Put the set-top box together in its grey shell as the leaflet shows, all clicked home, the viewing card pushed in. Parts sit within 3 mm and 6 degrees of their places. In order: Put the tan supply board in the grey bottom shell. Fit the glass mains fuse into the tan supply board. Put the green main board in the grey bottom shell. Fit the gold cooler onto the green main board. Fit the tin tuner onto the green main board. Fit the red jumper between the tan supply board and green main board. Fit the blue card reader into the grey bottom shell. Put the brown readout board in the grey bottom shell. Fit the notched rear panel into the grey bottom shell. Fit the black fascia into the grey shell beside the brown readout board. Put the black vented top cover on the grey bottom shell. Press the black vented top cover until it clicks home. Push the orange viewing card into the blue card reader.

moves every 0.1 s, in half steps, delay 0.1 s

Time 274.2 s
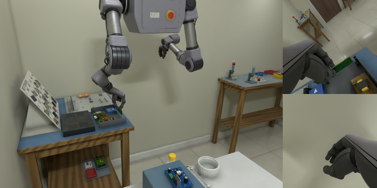C520 R544565670499593537453467582015t515532624i522562625m505562626r489541566l473538559e582558563 L468623532501600500410501456002t515463624i521446626m505446625r488457556l472460551e477534463

hold
hold
hold
hold
hold
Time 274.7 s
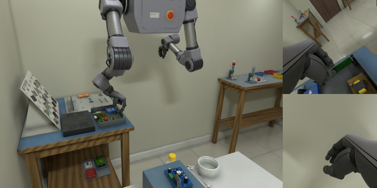C520 R543565670499593537453467582015t515532624i522562625m505562626r489541566l473538559e582558563 L468626531501600500410501456002t515463624i521446626m505446625r488457556l472460551e479535465

L500500500506502499500
L498502499511504498500
L498504496513504500500
L500508497
L501510498501502498500
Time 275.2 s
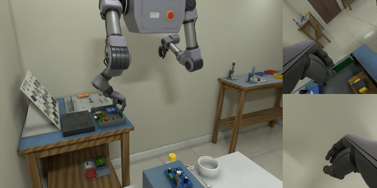C520 R543565670499593537453467582015t515532624i522562625m505562626r489541566l473538559e582558563 L468626531501600506409504458002t515463624i521446626m505446625r488457556l472460551e476534463

L503508500497500498500
L501508498495500496500
L500510500492500497500
L499512502492500497500
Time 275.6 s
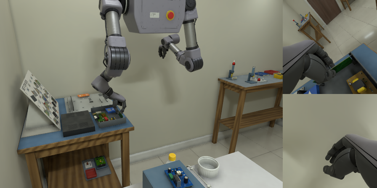C520 R543565670499593537453467582015t515532624i522562625m505562626r489541566l473538559e582558563 L469628531503600506409505459002t515463624i521446626m505446625r488457556l472460551e476535464

L499512502
L500512500498500499500
L500512500
L500512500
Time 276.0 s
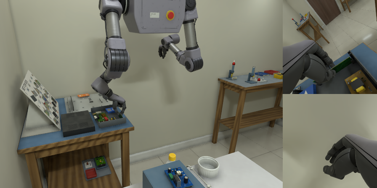C520 R543565670499593537453467582015t515532624i522562625m505562626r489541566l473538559e582558563 L468631531504600502409505458002t515463624i521446626m505446625r488457556l472460551e475537467

L500512500
L500508500
hold
L500500500
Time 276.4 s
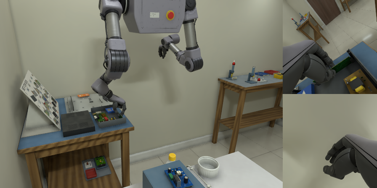C520 R543565670499593537453467582015t515532624i522562625m505562626r489541566l473538559e582558563 L469632531504600502409505458002t515462623i521446626m505446625r488457556l472460551e475538467

hold
hold
Lt502486495i499510496
hold
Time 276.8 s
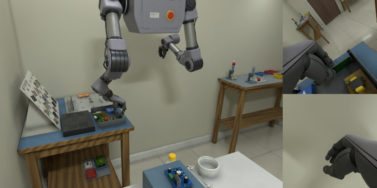C520 R543565670499593537453467582015t515532624i522562625m505562626r489541566l473538559e582558563 L469632531504600502409505458002t515463623i521446626m505446625r488457556l472460551e476538467

hold
Lt501492498i500506498m500504498
Lt500499500i500501500m500501500
Lt500501500i500499500m500499500
Li500499500
Lt500500499i500499500m500499500
Lt500501500i500499500m500499500
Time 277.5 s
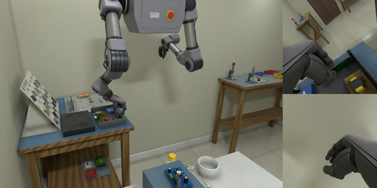C520 R543565670499593537453467582015t515532624i522562625m505562626r489541566l473538559e582558563 L469632531504600502409505458005t515465624i521444626m505445625r488457556l472460551e476538467

Lt500504500i500495500m500495500
Lt500507500i501492499m500493499r500502504l500502504
Li501493500m500494500r500503506l500501504
Lt500502501i500496500r500503507l500501504
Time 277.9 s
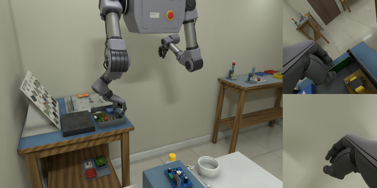C520 R543565670499593537453467582015t515532624i522562625m505562626r489541566l473538559e582558563 L469632531504600502409505458013t515468624i522440626m505440625r488458556l472460551e476538467

Lr500501506l500501505
Lr500500504
Lt500499500r500499503l500501504
hold
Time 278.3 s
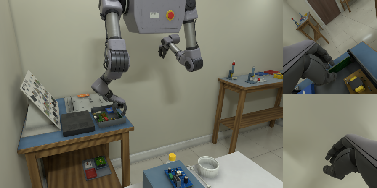C520 R543565670499593537453467582015t515532624i522562625m505562626r489541566l473538559e582558563 L468632531504600502409505458019t515470625i522436626m505437625r489460564l473462558e476538467

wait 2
L500498500
L498494499
L498484499
L500472500
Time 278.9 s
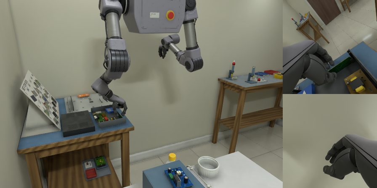C520 R543565670499593537453467582015t515532624i522562625m505562626r489541566l473538559e582558563 L468632531504600502409505458018t515470624i522436626m505437625r489460566l473462560e475538467

L500460500
L500454500
L491454508504494501500
L475454526513484502500
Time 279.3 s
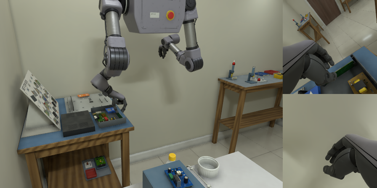C520 R543565670499593537453467582015t515532624i522562625m505562626r489541566l473538559e582558563 L468624531504600502409504459018t515470624i522436626m505437625r489460566l473462560e475534464

L460452540519474504500
L452452547521470506500
L453452550522468507500
L452452551521468508500
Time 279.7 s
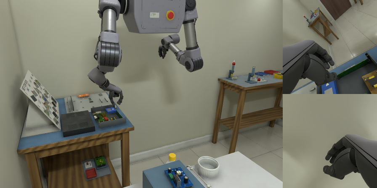C520 R543565670499593537453467582015t515532624i522562625m505562626r489541566l473538559e582558564 L461614538500599513416507446018t515470624i522436626m505437625r489460566l473462560e467529457

L450450553520468507500
L448450556520468507500
L447450558517466508500
L446450559514464505500
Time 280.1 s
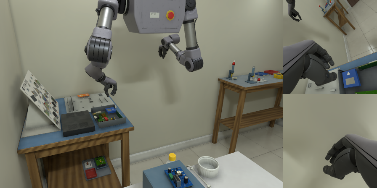C520 R543565670499593537453467582015t515532624i522562625m505562626r489541566l473538559e582558564 L451604550491596526430512430018t515470624i522436626m505437625r489460566l473462560e459524454

L443448562513464502500
L440448563513464500500
L438448566511464498500
L439450564508464496500
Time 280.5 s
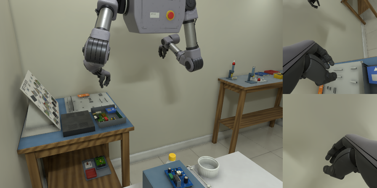C520 R543565670499593537453467582015t515532624i522562625m505562626r489541566l473538559e582558563 L439593563483594531450519416018t515470624i522436626m505437625r489460566l473462560e456527456

L438452566508464493500
L437454568506462492500
L437456568503462492500
L440456567503462492500
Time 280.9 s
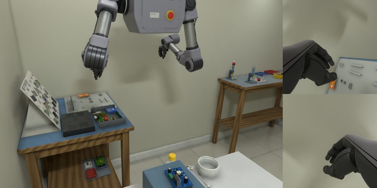C520 R543565670499593537453467582015t515532624i522562625m505562626r489541566l473538559e582558563 L426583576480593531473525407018t515470624i522436626m505437625r489460566l473462560e453535463

L438458566505464494500
L438460566505464494500
L438460566505464494500
L442462564506464495500
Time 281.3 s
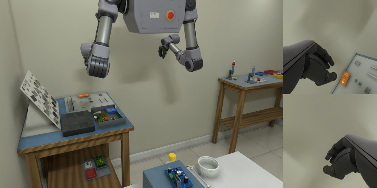C520 R543565670499593537453467582015t515532624i522562625m505562626r489541566l473538559e582558563 L414574590478593528500529404018t515470624i522436626m505437625r489460566l473462560e452548479

L446466559505466496500
L449470554507468498500
L460476543506476499500
L479486524
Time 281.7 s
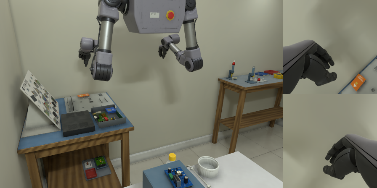C520 R543565671499593537453467582015t515532624i522562625m505562626r489541566l473538559e582558563 L402567603475593526524532408018t515470624i522436626m505437625r489460566l473462560e452557499

L492496507500496500500
hold
L501502498
B500500501
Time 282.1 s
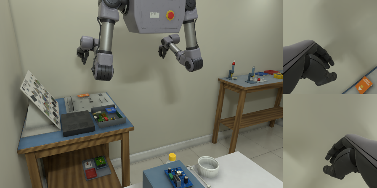C520 R543565670499593537453467582015t515532624i522562625m505562626r489541566l473538559e582558563 L399565606474593526529533410018t515470624i522436626m505437625r489460566l473462560e452558504

B499500504
B498499510
B497498516
B496497521
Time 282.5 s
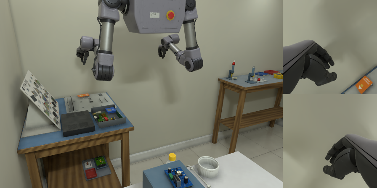C520 R542565671499593537452467581015t515532624i522562625m505562626r489541566l473538559e582558564 L399565604473593526530533411018t515470624i522436626m505437625r489460566l473462560e453558503

B496497527
B495497532
B494496538
B492495542
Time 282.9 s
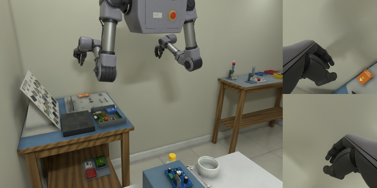C520 R534565671496593537446467577015t515532624i522562625m505562626r489541566l473538559e582558568 L396565594471593524537533413018t515470624i522436626m505437625r489460566l473462560e457558497

B491495547
B491495552
B491494557
B490493561
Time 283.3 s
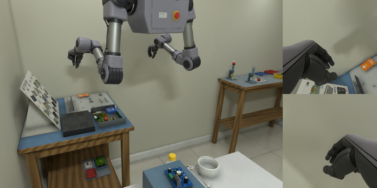C520 R519565670491593536436467569015t515532624i522562625m505562626r489541566l473538559e580558574 L393565575469593520548533419018t515470624i522436626m505437625r489460566l473462560e467558488

B489492566
B488492568
B487492572
B487492576
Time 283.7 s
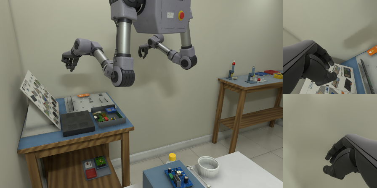C520 R499565666485593534424467556015t515532624i522562625m505562626r489541566l473538559e577559583 L393565549466593514562533429018t515470624i522436626m505437625r489460566l473462560e481558477

B487491580
B486491582
B486490585
B485490586
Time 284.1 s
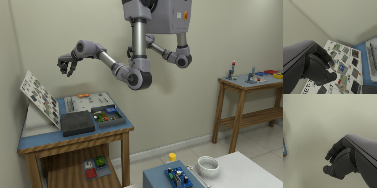C520 R477565656478593529413467538015t515532624i522562625m505562626r489541566l473538559e571559592 L399565518463593506576534445018t515470624i522436626m505437625r489460566l473462560e502558467

B485490588
B485490589
B485489590
B485489590
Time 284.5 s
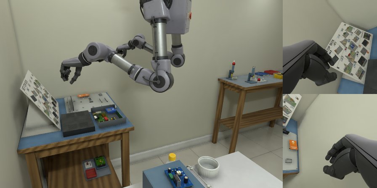C520 R455565638471593523407468515015t515532624i522562625m505562626r489541566l473538559e562559601 L414565485463593496588533466018t515470624i522436626m505437625r489460566l473462560e526558462

B485489592
B485490592
B485490591
B485490590
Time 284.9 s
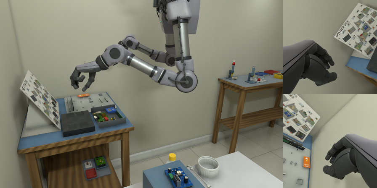C520 R438565616466593515406468490015t515532624i522562625m505562626r489541566l473538559e551559607 L438565458465593487594533490018t515470624i522436626m505437625r489460566l473462560e552558464

B485490590
B485490586
B485490584
B486490584
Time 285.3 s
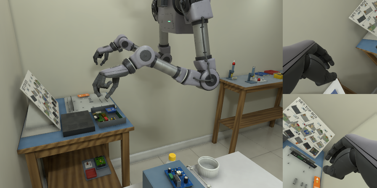C520 R427565590464593506411468467015t515532624i522562625m505562626r489541566l473538559e539559610 L467565437470593479593534514018t515470624i522436626m505437625r489460566l473462560e576558472

B487491580
B487492576
B487492574
B488492570
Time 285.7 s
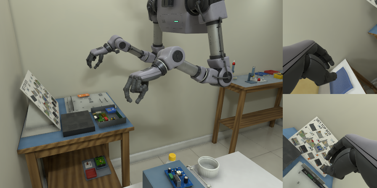C520 R423565564463593497422467447015t515532624i522562625m505562626r489541566l473538559e528559610 L498565425476593472587534535018t515470624i522436626m505437625r489460566l473462560e596558484

B489492567
B489493564
B490494559
B491494553
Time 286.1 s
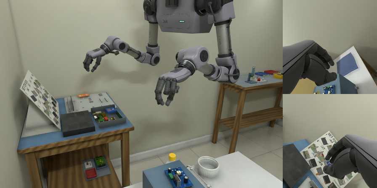C520 R425565543465593490433467433015t515532624i522562625m505562626r489541566l473538559e518559608 L525565421482593468579534551018t515470624i522436626m505437625r489460566l473462560e610558498

B491494549
B492495545
B493496540
B494497534
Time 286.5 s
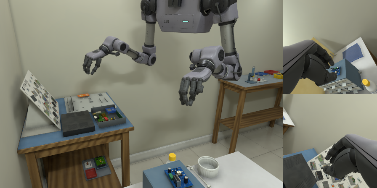C520 R429565528466593485444467424015t515532624i522562625m505562626r489541566l473538559e512558606 L546565421486593465571533562018t515470624i522436626m505437625r489460566l473462560e618558510

B495497529
B496497523
B497498517
B498499512
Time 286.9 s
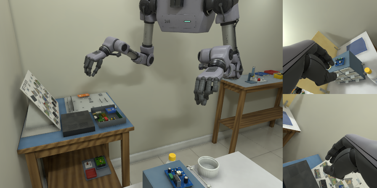C520 R432565519468593482451467419015t515532624i522562625m505562626r489541566l473538559e508558604 L558565423490593464565533568018t515470624i522436626m505437625r489460566l473462560e622558518

hold
hold
hold
hold
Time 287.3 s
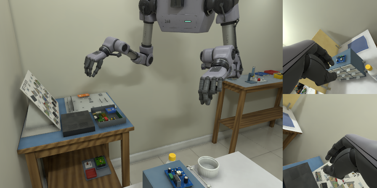C520 R433565517468593481452467418015t515532624i522562625m505562626r489541566l473538559e507558603 L561565423490593464564533570018t515470624i522436626m505437625r489460566l473462560e623558519

hold
R470522527497508498500t500502500i500498500m500498500
R436544555494518495500t500504499m500498499r500500499
R418556573494522495500t501512496i500494498m500494497r500500497l500500498
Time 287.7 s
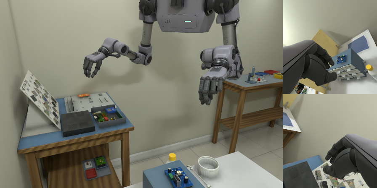C520 R430568520469593481449467421013t515533624i522561625m505561626r489541566l473538559e505557607 L561565423491593464564533569018t515470624i522436626m505437625r489460566l473462560e623558519

R420556570494522498500t500502500i500499500m500498500r500499500l500499500
R425560564496524502500t501507498i500496499m500496499r500500499l500500499
R426562565498524503500t501510496i500494498m500495498r500500497l500500498
R428566563499524502500t500495502i500501501m500502501r500500501l500500501
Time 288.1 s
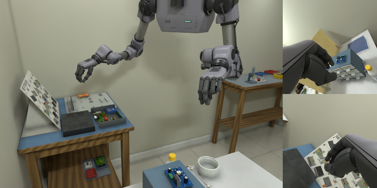C520 R413580534467593483436465431002t516540622i521557625m505557624r489540565l473537558e490546626 L561565423490593464564533570018t515470624i522436626m505437625r489460566l473462560e623558519

R426568565500522500500t499492503i500504501
R428568559501522496500l500500502
R428570559502522491500
R428570559502522484500
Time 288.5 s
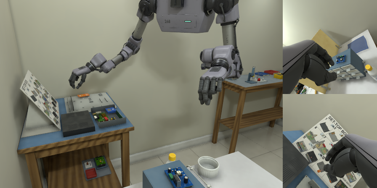C520 R398594547467594488426467442009t515535624i522559625m505559625r489540566l473537559e484542629 L561565423490593464564533570018t515470624i522436626m505437625r489460566l473462560e623558519

R428572559503520480500t500499500
R432568554504520478500
R438566549505518476500
R445560544505516474500
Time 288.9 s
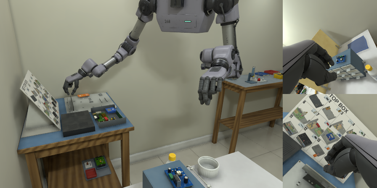C520 R384609560480598494414479453010t515534624i522560625m505559625r489540566l473537559e477543623 L561565423490593464564533570018t515470624i522436626m505437625r489460566l473462560e623558519

R451550538505514476500
R470530523504508485500
hold
R502502501
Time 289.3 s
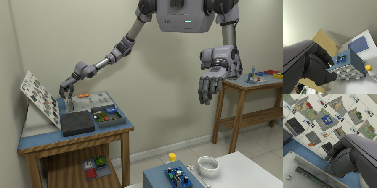C520 R376618566494600497409493460010t515534624i522560625m505559625r489540566l473537559e469543614 L561565423490593464564533570018t515470624i522436626m505437625r489460566l473462560e623558519

hold
hold
hold
hold
hold
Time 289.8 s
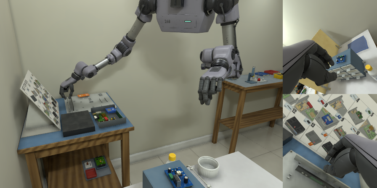C520 R377618566493600497409493460011t515534624i522560625m505559625r489540566l473537559e469543614 L561565423490593464564533570018t515470624i522436626m505437625r489460566l473462560e623558519

hold
R503518492500502500500
R507538488
R507546488
R505544494
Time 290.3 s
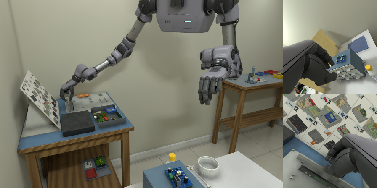C520 R378623564494600497408493461011t515534624i522560625m505559625r489540566l473537559e470545611 L561565423491593464564533570018t515470624i522436626m505437625r489460566l473462560e623558519

R501532498
R500520500
R500510500
hold
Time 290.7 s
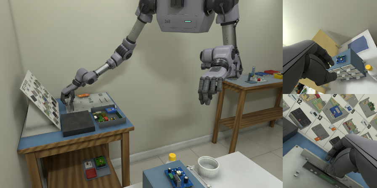C520 R378629564493600497408493460011t515534624i522560625m505559625r489540566l473537559e471548605 L561565423491593464564533570018t515470624i522436626m505437625r489460566l473462560e623558519

hold
Rt500502500i500499500m500498500
Rt500505500i500496500m500495500
Rt500505500m500495500
Rt500505500i500496500m500494500
